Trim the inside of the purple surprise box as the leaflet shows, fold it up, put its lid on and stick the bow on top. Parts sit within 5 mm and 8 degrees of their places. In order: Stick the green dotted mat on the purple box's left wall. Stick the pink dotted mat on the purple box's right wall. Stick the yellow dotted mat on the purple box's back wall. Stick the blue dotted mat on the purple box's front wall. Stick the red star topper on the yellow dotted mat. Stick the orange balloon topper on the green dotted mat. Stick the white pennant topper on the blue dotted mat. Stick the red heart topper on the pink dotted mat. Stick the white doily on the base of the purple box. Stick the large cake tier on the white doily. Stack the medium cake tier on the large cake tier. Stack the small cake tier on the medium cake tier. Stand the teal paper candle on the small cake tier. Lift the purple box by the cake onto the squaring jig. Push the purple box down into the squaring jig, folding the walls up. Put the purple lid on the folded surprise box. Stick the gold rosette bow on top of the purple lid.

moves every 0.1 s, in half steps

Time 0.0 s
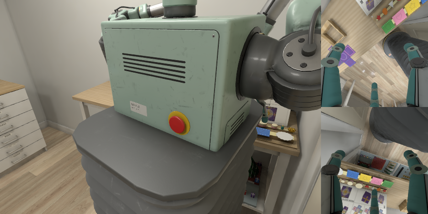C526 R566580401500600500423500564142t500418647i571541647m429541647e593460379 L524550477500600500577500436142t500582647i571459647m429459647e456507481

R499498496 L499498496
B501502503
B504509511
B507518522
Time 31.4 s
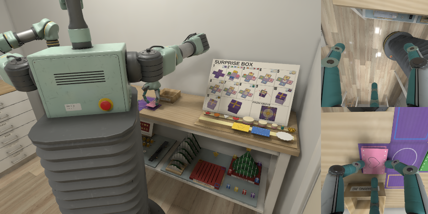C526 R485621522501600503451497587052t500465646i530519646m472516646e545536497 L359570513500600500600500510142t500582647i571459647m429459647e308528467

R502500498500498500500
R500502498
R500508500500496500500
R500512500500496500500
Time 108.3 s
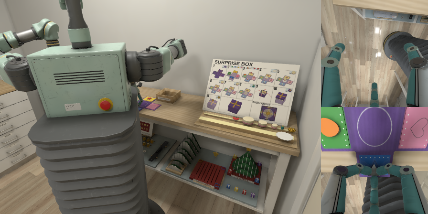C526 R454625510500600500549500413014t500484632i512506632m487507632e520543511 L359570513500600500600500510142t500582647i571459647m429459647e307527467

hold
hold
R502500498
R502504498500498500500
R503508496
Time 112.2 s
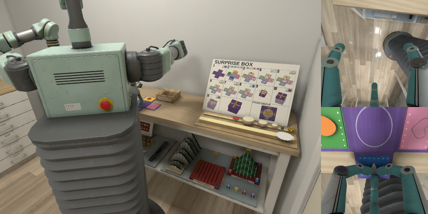C526 R454626510500600500550500414012t500485631i512507631m489506631e521544511 L359570513500600500600500510142t500582647i571459647m429459647e307527467

Rt500501501i500500501m499500501
R502500498t500501500i499499500m501500500
R502504498t500501499i498499499m502499499
R502508498t500500501i500500501m499501501
R500508498t500499501
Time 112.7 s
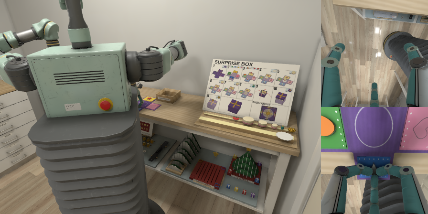C526 R454628510500600500550500414011t500486632i512506632m489506632e521545511 L359570513500600500600500510142t500582647i571459647m429459647e307527467

R500506498
hold
Rt500499501i501501501
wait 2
R503492496t500488502i510506501m490506501
R509482495500502500500t500485503i513508502m487507502
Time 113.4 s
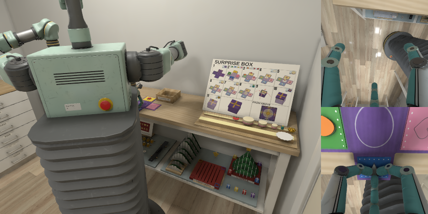C526 R454627510500600500550500414016t500484632i514508632m486508632e520545511 L359571513500600500600500510142t500582647i571459647m429459647e308527467

R531470492500508500500t500485502i510506501m488506501
R555462487500514500500t500497499i503502500m497502500
R584456479500520500500t500503498i499499499m501500499
R602456475500524500500t500504499
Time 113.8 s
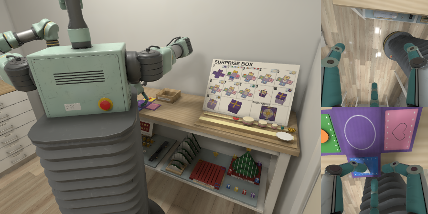C526 R463621508500600500544500410037t500473633i522513633m477513633e530540507 L359571513500600500600500510142t500582647i571459647m429459647e307527467

R613464471500528500500m502499500
R617476471500528500500t500501500m501499500
R619488470500530498500
R619496470500530498500
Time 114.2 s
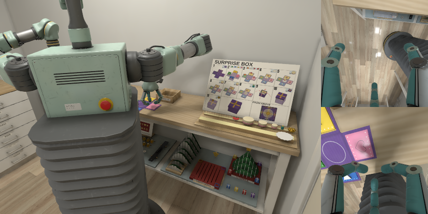C526 R485617503500600501526501404033t500475633i522512632m479512633e551537492 L359570513500600500600500510142t500582647i571459647m429459647e307527467

R619498470500530498500
R619498468502530500500
R619498466502530500500
R616498463502530498500
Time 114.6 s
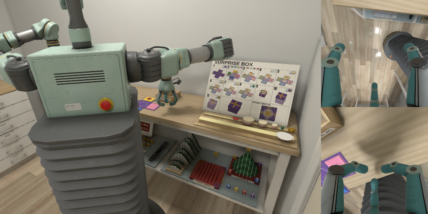C526 R507617497500600501507501400033t500475632i522512632m479512633e569539468 L359570513500600500600500510142t500582647i571459647m429459647e307527467

R616498461500530498500
R616498459500528498500
R616498459500528500500
R613498457500530500500
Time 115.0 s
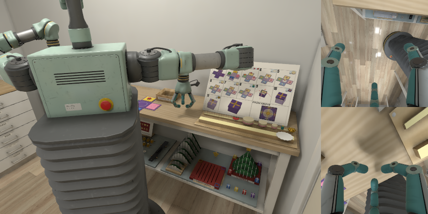C526 R529617489500600501488501401033t500475632i522512632m479512633e579544441 L359570513500600500600500510142t500582647i571459647m429459647e308527467

R613498455500530498500e511532369
R613498453500530498500
R611498455502530498500
R613498453502530498500
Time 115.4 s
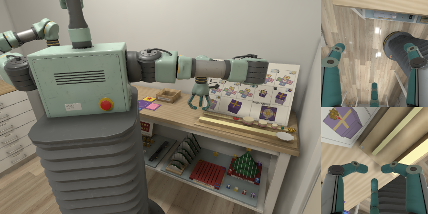C526 R550617481500600502468502405033t500475632i522512632m479512633e580550416 L359570513500600500600500510142t500582647i571459647m429459647e308527467

R613496453502530498500e485522413
R613496453500530500500e484518425
R613496455500530500500e484518442
R611498455500528500500e486512453
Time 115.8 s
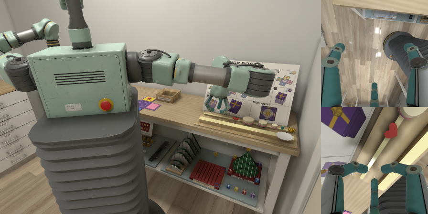C526 R572617472500600502450502413033t500476632i522512632m479512633e576554401 L359570512500600500600500510142t500582647i571459647m429459647e308527468

R600502459502526498500e487512465
R586508465502522498500e491510477
R561510474500516498500e494510489
R538510483500512498500
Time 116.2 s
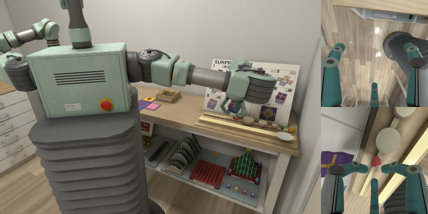C526 R589618466501600502438502421033t500476632i522512632m479512633e574556395 L359570513500600500600500510142t500582647i571459647m429459647e308527468

R517504492
hold
hold
hold
hold
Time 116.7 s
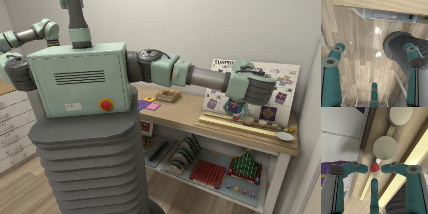C526 R591619465502600502436503423033t500476632i522512632m479512633e574556395 L359570513500600500600500510142t500582647i571459647m429459647e308527468

hold
R496496499
hold
R496496499
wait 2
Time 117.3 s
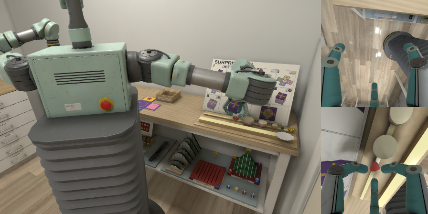C526 R591619465502600502436503423033t500476632i522512632m479512633e574556395 L359570513500600500600500510142t500582647i571459647m429459647e308527468

hold
R498500498
R498506498
R498514498
R500518498
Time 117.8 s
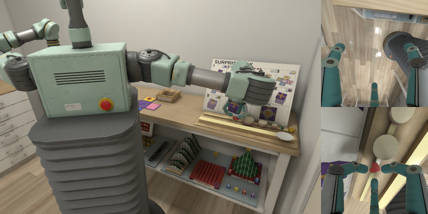C526 R591620465502600502436503423033t500476632i522512632m479512633e574557395 L359570513500600500600500510142t500582647i571459647m429459647e308527468

R500520498
R498518498
R498514498
R498510498
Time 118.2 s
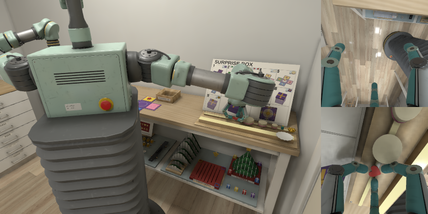C526 R591625465502600502436503423033t500476632i522512632m479512633e574558395 L359570513500600500600500510142t500582647i571459647m429459647e308527468

hold
hold
hold
Rt500504500i496498500m504498500
hold
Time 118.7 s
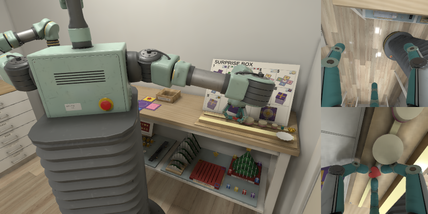C526 R591625465502600502436503423029t500478632i520511632m481511632e574558395 L359570513500600500600500510142t500582647i571459647m429459647e308527468

Rt500504500i496498500m504498500
Rt500503500i496498500m504498500
Rt500503500i496498500m504498500
Rt500503500i496498500m499500500
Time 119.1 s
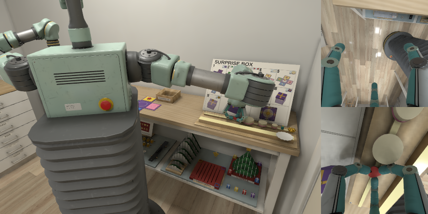C526 R590625465502600502436503423021t500482633i516509633m484510633e574558395 L359570513500600500600500510142t500582647i571459647m429459647e308527468

Rt500504500i501500500m499500500
R500498498500500502500t500500499i498499498m502498498
Rt500500499i497498498m505497498
hold
Rt500501499
